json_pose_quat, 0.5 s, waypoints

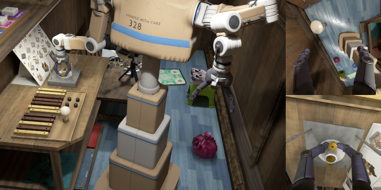R -16 -596 66, 0 0 -100, 44 -90 0, 18, tips 0 -19 145, 0 15 145. L 400 394 467, 0 0 -100, 0 -100 0, 126, tips 0 75 146, 0 -74 147. Base. Camera 1339 476 1113, -77 -29 -57, -40 91 7
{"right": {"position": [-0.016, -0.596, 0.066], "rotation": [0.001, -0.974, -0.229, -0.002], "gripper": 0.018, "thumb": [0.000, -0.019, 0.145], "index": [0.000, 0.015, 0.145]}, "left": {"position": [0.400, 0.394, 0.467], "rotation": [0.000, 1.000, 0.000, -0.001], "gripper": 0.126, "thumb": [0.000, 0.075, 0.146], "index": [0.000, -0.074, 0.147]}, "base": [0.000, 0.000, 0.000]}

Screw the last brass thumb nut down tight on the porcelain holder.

{"right": {"position": [-0.016, -0.598, 0.067], "rotation": [0.002, -0.994, 0.109, 0.000], "gripper": 0.017, "thumb": [0.000, -0.020, 0.145], "index": [0.000, 0.017, 0.145]}, "left": {"position": [0.400, 0.393, 0.467]}, "base": [-0.001, 0.000, 0.000]}
